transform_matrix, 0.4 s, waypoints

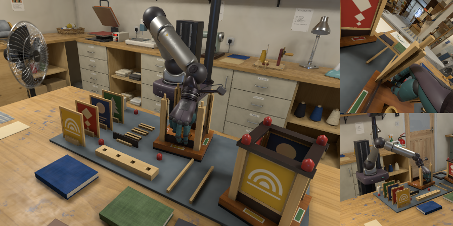R 574 331 68, 4 1 -100, 99 11 4, 2, tips 15 37 124, 23 53 126, 4 54 125, -10 43 56, -22 42 51. Base. Camera 1188 607 493, -79 -44 -44, -50 86 5
matrix: -0.109 0.993 0.037 0.574 0.994 0.109 0.012 0.331 0.008 0.038 -0.999 0.068; gripper: 0.002; thumb: 0.015 0.037 0.124; index: 0.023 0.053 0.126; middle: 0.004 0.054 0.125; ring: -0.010 0.043 0.056; little: -0.022 0.042 0.051
base: 0.000 0.000 0.000

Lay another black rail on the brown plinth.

matrix: -0.108 0.993 0.036 0.574 0.994 0.108 0.012 0.330 0.008 0.037 -0.999 0.073; gripper: 0.023; thumb: 0.015 0.028 0.124; index: 0.024 0.066 0.125; middle: 0.007 0.065 0.125; ring: -0.010 0.042 0.060; little: -0.022 0.041 0.055
